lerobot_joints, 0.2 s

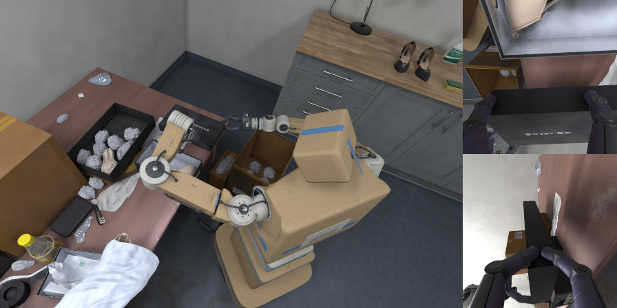R joints 77 12 -89 72 -3 4 -105, 568 116 152, 40 90 -17, -14 -13 -98, 3, tips 0 -10 146, 0 10 146. L joints 112 54 -93 100 -73 9 4, 492 292 154, 30 -30 -90, 71 70 1, 126, tips 0 75 146, 0 -74 146. Torso joints 295. Camera -174 505 1082, 49 -32 -81, -38 -92 13
{"right_j1.pos": 76.8, "right_j2.pos": 12.1, "right_j3.pos": -88.9, "right_j4.pos": 71.7, "right_j5.pos": -2.6, "right_j6.pos": 4.4, "right_j7.pos": -104.7, "right_grip.pos": 2, "right_thumb_x.pos": 0.0, "right_thumb_y.pos": -10.0, "right_thumb_z.pos": 145.5, "right_index_x.pos": 0.0, "right_index_y.pos": 9.7, "right_index_z.pos": 146.0, "left_j1.pos": 112.3, "left_j2.pos": 53.9, "left_j3.pos": -92.6, "left_j4.pos": 100.1, "left_j5.pos": -72.7, "left_j6.pos": 9.3, "left_j7.pos": 4.5, "left_grip.pos": 100, "left_thumb_x.pos": 0.0, "left_thumb_y.pos": 75.1, "left_thumb_z.pos": 145.6, "left_index_x.pos": 0.0, "left_index_y.pos": -74.2, "left_index_z.pos": 146.2, "t1.pos": 295.0}

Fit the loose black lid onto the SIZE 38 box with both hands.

{"right_j1.pos": 76.2, "right_j2.pos": 8.8, "right_j3.pos": -89.4, "right_j4.pos": 75.7, "right_j5.pos": -1.9, "right_j6.pos": -1.8, "right_j7.pos": -105.8, "right_grip.pos": 4, "right_thumb_x.pos": 0.0, "right_thumb_y.pos": -12.6, "right_thumb_z.pos": 147.4, "right_index_x.pos": 0.0, "right_index_y.pos": 9.0, "right_index_z.pos": 146.0, "left_j1.pos": 112.0, "left_j2.pos": 63.7, "left_j3.pos": -90.8, "left_j4.pos": 108.1, "left_j5.pos": -71.0, "left_j6.pos": 9.1, "left_j7.pos": 3.2, "left_grip.pos": 100, "left_thumb_x.pos": 0.0, "left_thumb_y.pos": 70.6, "left_thumb_z.pos": 147.6, "left_index_x.pos": 0.0, "left_index_y.pos": -76.1, "left_index_z.pos": 145.5, "t1.pos": 295.0}
